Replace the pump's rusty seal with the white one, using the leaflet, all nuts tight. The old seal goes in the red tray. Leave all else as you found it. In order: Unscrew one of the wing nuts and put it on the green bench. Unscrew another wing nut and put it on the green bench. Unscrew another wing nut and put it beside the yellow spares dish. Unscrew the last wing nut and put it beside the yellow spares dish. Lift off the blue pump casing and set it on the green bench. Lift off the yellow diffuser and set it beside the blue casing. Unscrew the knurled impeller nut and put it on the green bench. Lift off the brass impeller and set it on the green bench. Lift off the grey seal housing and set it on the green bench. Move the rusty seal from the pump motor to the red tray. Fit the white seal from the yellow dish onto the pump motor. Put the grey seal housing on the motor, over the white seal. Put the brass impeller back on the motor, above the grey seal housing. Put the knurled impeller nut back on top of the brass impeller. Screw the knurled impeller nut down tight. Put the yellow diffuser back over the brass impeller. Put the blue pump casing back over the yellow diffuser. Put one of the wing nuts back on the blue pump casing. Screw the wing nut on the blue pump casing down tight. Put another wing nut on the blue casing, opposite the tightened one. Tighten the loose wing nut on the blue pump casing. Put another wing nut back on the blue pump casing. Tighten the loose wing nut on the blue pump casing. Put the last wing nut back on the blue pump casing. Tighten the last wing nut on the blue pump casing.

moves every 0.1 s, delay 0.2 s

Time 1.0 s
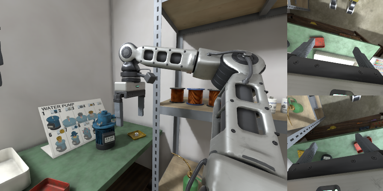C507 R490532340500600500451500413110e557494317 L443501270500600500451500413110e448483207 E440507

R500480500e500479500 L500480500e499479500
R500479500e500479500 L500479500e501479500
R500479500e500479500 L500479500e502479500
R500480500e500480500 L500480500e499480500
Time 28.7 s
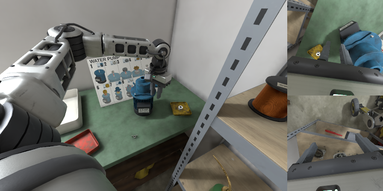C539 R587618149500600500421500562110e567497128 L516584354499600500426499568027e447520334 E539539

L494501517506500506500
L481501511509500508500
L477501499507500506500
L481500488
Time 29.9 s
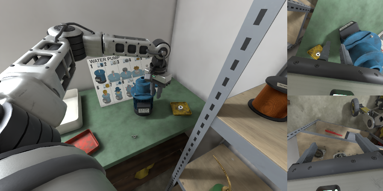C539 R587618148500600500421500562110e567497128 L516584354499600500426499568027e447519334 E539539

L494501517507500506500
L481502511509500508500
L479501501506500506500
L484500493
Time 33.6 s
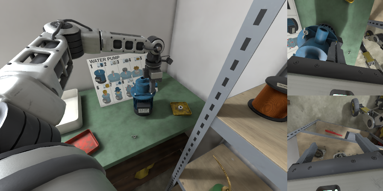C539 R587618148500600500421500562110e567497128 L511583362500600500531500405002e445517333 E539539

hold
L500497499
L500494498500501500500e500494499
L503495491500502500500
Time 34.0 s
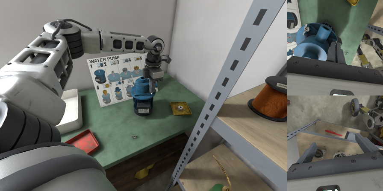C539 R587618148500600500421500562110e567497128 L511583362500600500535500406002e445517333 E539539

L508500481500504500500
L513514471500507500500
L516528464499508500500
L515540465499509500500
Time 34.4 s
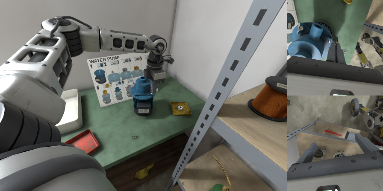C539 R587618148500600500421500562110e567497128 L513582356500600500531500405002e445516333 E539539

L513546469500509500500
L510551476500509500500
L507553482500510499500e518519503
L504551489500509499500
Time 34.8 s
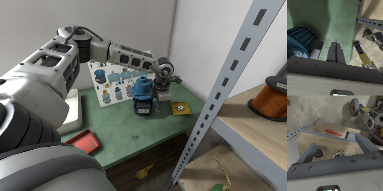C539 R587618148500600500421500562110e567497128 L519600342500600500518500402002e451521335 E539539

L502544495500507500500
L501532498500504500500
L500520500
L500509500
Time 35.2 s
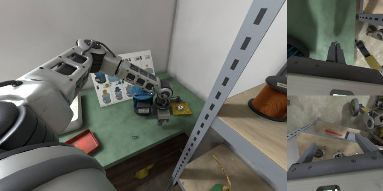C539 R587618148500600500421500562110e566496128 L521620338499600500506500400002e458529336 E539539

L500503500500500500512
hold
hold
hold
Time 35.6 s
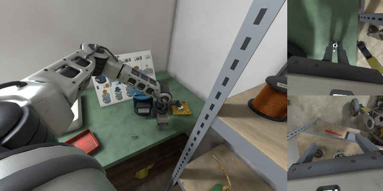C539 R587618148500600500421500562110e566496128 L521624338500600500506500400014e459532336 E539539

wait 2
L500493500
L500483500500501500500
L500465502499507500500
L499448505499514501500
L499438511498518501500e490472498
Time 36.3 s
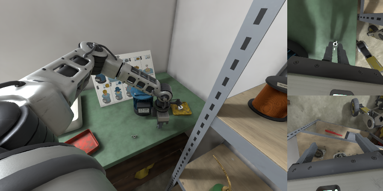C539 R587618148500600500421500562110e566497128 L521621338500600500505500400014e458530336 E539539

L498437517498519502500e492473497
L497439526498519502500e495478497
L497442534497519501513e499482497
L496448542497520501500
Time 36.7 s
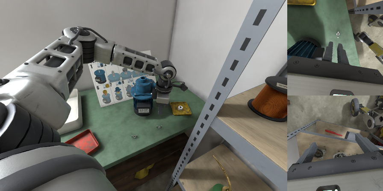C539 R587618148500600500421500562110e567497128 L520596342498600498481498402014e453520335 E539539

L496456548497520501500
L495467552497518501500
L495478554498517501500
L496494547499516501500
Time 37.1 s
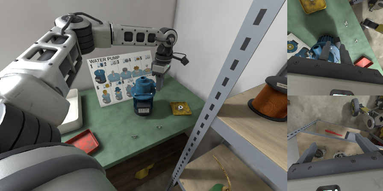C539 R587618148500600500421500562110e567497128 L519573360496600494454493412027e455514334 E539539

L497509537499513501500
L498516523500509501500
L499514509
L499509502
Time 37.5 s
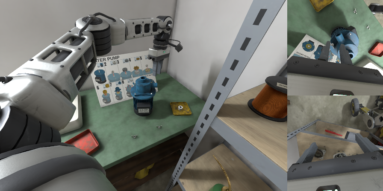C539 R587618148500600500421500562110e567497128 L517569380494599492435490425027e468516334 E539539

hold
hold
hold
L501514500500501500500
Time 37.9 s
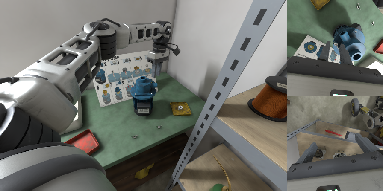C539 R587618148500600500421500562110e567497128 L516573382493599492432490427027e470518334 E539539

L501528500
L500530500500501500500
L500522502501501499500
L506511510504500496500
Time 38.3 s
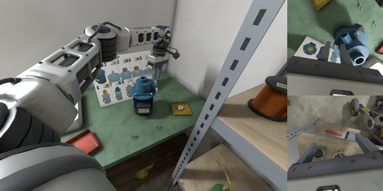C539 R587618148500600500421500562110e567497128 L516579382493599492432490428027e470520334 E539539

L509503518507500493500
L499499520
L484499518
L478500514499500501500
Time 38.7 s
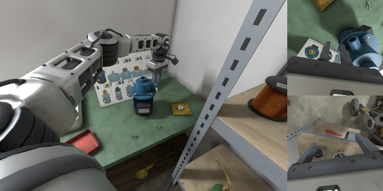C539 R587618148500600500421500562110e567497128 L518585386498600498431497428027e470523335 E539539

L478501509497500503500
L483502494494500506500
L489502481492500508500
L501501478494500506500
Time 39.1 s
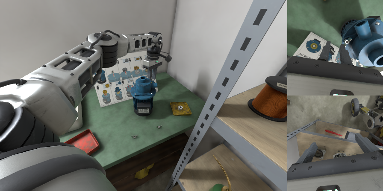C539 R587618148500600500421500562110e567497128 L511584392498600497431496428027e470525335 E539539

L512500482
L520499485501500499500
L525499489503501497500
L521498504506500494500
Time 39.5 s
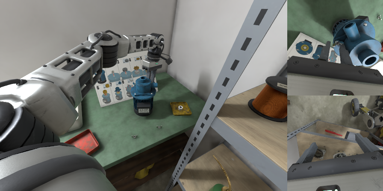C539 R587618148500600500421500562110e567497128 L510585385490599490432485428027e470524335 E539539

L515497518508500491500
L499498523506500493500
L484500519
L477501514499500501500
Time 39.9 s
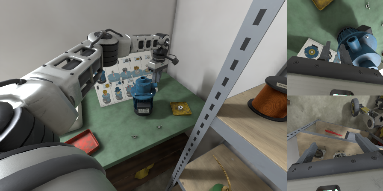C539 R587618148500600500421500562110e567497128 L518584385497600497431496428027e470524335 E539539

L477501509497500503500
L483502495494500507500
L489502482492500509500
L500501479494500506500
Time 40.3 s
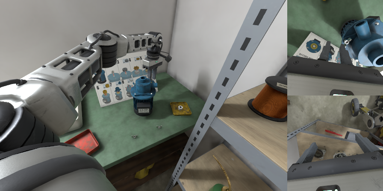C539 R587618148500600500421500562110e567497128 L511584391498600497431497428027e469525335 E539539

L511500482e500493499
L520499485501500499500e502492500
L526498489503500497500
L522498504506500493500
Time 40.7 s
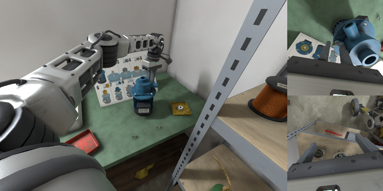C539 R587618148500600500421500562110e567497128 L510585385490599490432485428027e470524335 E539539

L514498518508500491500
L499499522506500494500
L485500519
L478500515499500501500
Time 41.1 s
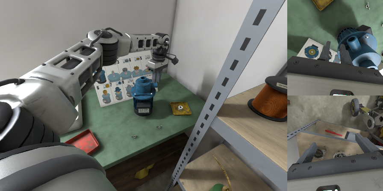C539 R587618148500600500421500562110e567497128 L518584386498600497431497428027e470523335 E539539

L477501510497500503500
L483502495494501506500
L489502481492500509500
L501501478494500507500
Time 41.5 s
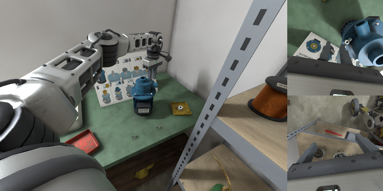C539 R587618148500600500421500562110e567497128 L511584391498600497431496428027e470524335 E539539

L512500482498500502500
L520499485501500498500
L524498489503500496500
L520498505506500494500
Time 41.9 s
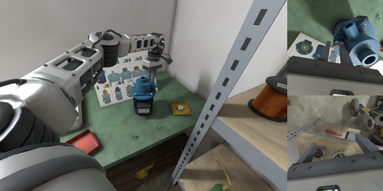C539 R587618148500600500421500562110e567497128 L510585384489599489432485428027e470524335 E539539

L514498519509500491500
L500498523
L485499519
L478500514499500501500
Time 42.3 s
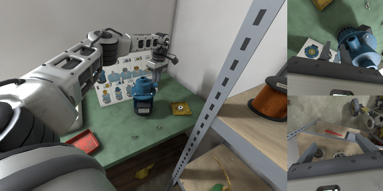C539 R587618148500600500421500562110e567497128 L518584386498600498431497428027e470523335 E539539

L478501509497500503500
L483502495494500506500
L489502482492500508500
L499501480494500506500
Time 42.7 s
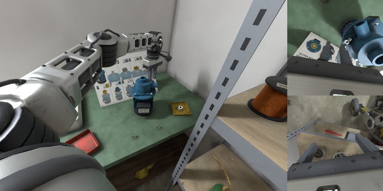C539 R587618148500600500421500562110e567497128 L511584391498600497431496428027e470524335 E539539

L507500485
L508500491
L506500495499501500490
hold
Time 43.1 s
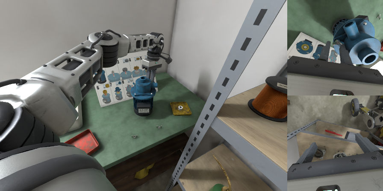C539 R587618148500600500421500562110e567497128 L509584385490599490432485428027e470524335 E539539

hold
L501500501
hold
L499499499
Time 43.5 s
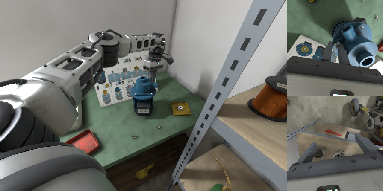C539 R587618148500600500421500562110e567497128 L511584384489599489431484429017e471524335 E539539

L497499497501499500492
L497499498
hold
hold
L499500499500500499500
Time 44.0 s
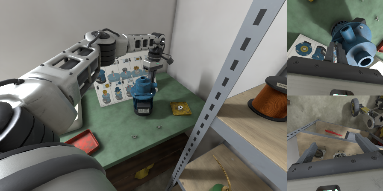C539 R587618148500600500421500562110e567497128 L510584383490599490432485428010e468523335 E539539

L499499500505500494500
L499499500510500490495
L499499500508500492500
L500499500503500497495
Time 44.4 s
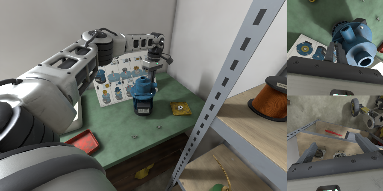C539 R587618148500600500421500562110e566497128 L510584383493600493431490428009e464523335 E539539

hold
L500499500500497500500
L500499500500480500500
L500499500500461500500e502495500
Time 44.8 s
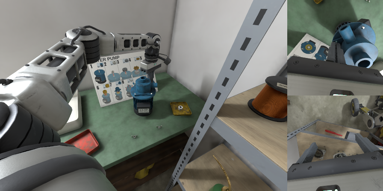C539 R587618148500600500421500562110e567497128 L510584383500600500431500428002e456522335 E539539

L500499500500452500500
L500499500500451500500
L500498500500451500500
L500496500500455500500
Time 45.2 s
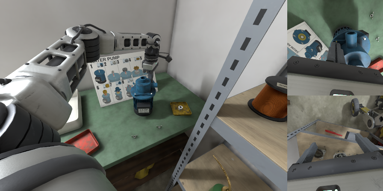C539 R587618148500600500421500562110e567497128 L510584383500600500472500404002e456520335 E539539

L500496500500472500500
L500499500500489500500
L500501500
hold
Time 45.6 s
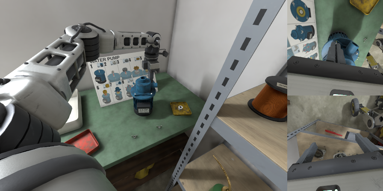C539 R587618148500600500421500562110e567497128 L510583383500600500531500405002e456520335 E539539

hold
hold
L500485500
L502470499
L511468491500501500500
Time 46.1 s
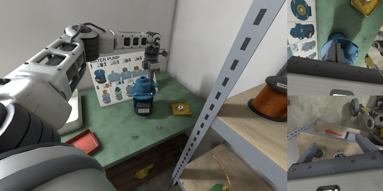C539 R587618148500600500421500562110e567497128 L510583383500600500534500406002e456520335 E539539

L522478481500502501500
L533493471500503501500e514490498
L540507465500503500500
L537526468500503500500
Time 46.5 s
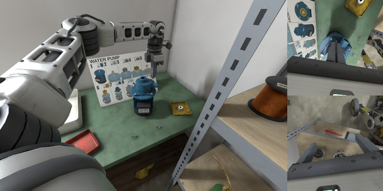C539 R587618148500600500421500562110e567497128 L514571379500600500532500405002e458515334 E539539

L530542474499503500500
L521553482499503499500
L514557488500503499500
L508558493
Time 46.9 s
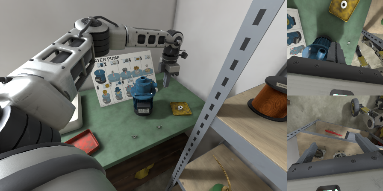C539 R587618148500600500421500562110e567497128 L530581366499600500528500404002e466517334 E539539

L504555496500502500500
L501546499
L500537500
L500532500e508515498
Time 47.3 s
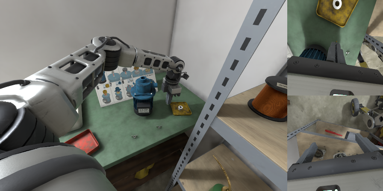C539 R587618148500600500421500562110e567497128 L534606362499600499524500403002e472529335 E539539

L500529500e507512497
L500521500
L499513500
hold
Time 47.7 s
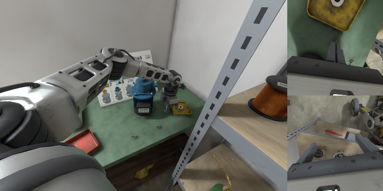C539 R587617148500600500421500562110e566496128 L534620362500600500524500403002e475536334 E539539

L500502500500501500512
hold
hold
hold
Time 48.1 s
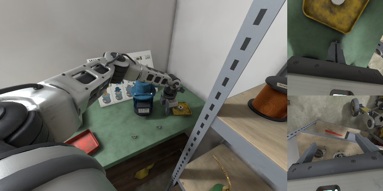C539 R587618148500600500421500562110e567497128 L534624362500600500524500403002e476538333 E539539

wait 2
L500481500
L500460500500499500500
L499445501500495500500
L497440502500491500500
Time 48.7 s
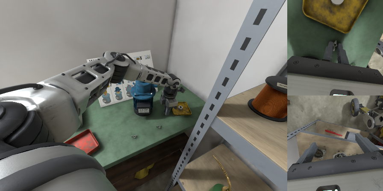C539 R587618148500600500421500562110e567497128 L534622362500600500523500403014e475536334 E539539

L493436505500489500500
L489435507500488500500
L483437510500488500500
L476441515499489500500e481474497
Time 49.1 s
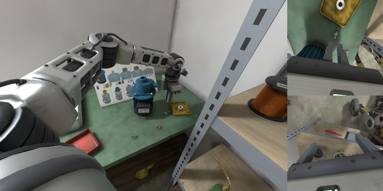C539 R587618148500600500421500562110e567497128 L533596363500600500534500406014e468523335 E539539

L466449521499489501500e479477496
L457458526500488501513
L450472530500488500500
L446486533500489500500
